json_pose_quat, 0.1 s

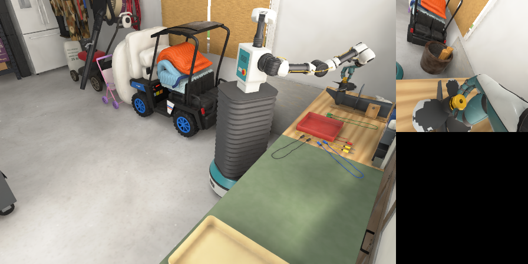R 649 -224 1047, 1 1 -100, 17 99 1, 32, tips 17 22 125, 24 69 125, 7 69 125, -10 43 56, -22 42 51. Base. Camera -982 -1558 1784, 29 78 -55, 94 -34 0
{"arm": {"position": [0.649, -0.224, 1.047], "rotation": [0.003, 0.086, 0.996, 0.003], "gripper": 0.032, "thumb": [0.017, 0.022, 0.125], "index": [0.024, 0.069, 0.125], "middle": [0.007, 0.069, 0.125], "ring": [-0.010, 0.043, 0.056], "little": [-0.022, 0.042, 0.051]}, "base": [0.000, 0.000, 0.000]}

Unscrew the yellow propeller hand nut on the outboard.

{"arm": {"position": [0.650, -0.223, 1.047], "rotation": [0.000, 0.131, 0.991, 0.002], "gripper": 0.037, "thumb": [0.016, 0.019, 0.125], "index": [0.024, 0.073, 0.125], "middle": [0.007, 0.073, 0.125], "ring": [-0.010, 0.042, 0.056], "little": [-0.021, 0.041, 0.052]}, "base": [0.000, 0.000, 0.001]}
